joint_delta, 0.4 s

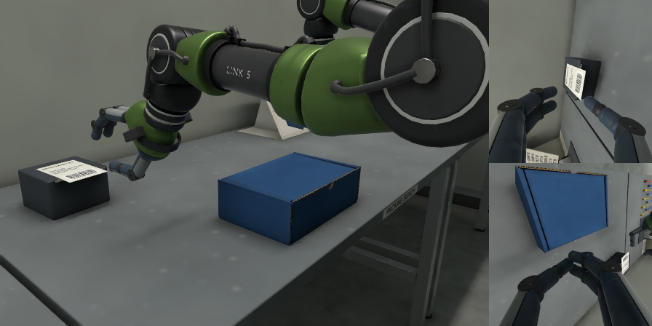R joints -11 17 90 -6 -107 -88, 546 -64 163, -7 55 -83, -10 82 56, 0, tips 0 -4 145, 12 6 146, -12 4 147. L joints 7 -7 103 -6 -70 13, 580 316 136, 86 30 -41, -38 -14 -91, 40, tips 0 29 145, 12 -28 147, -12 -28 147. Torso joints 692. Base. Camera -76 513 317, 77 -56 -30, -58 -81 1

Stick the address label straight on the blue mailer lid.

R500500499500500500501t500502499i500499500m500498500 L512522312461795517499t500500500i500500500m500500500 B500500500
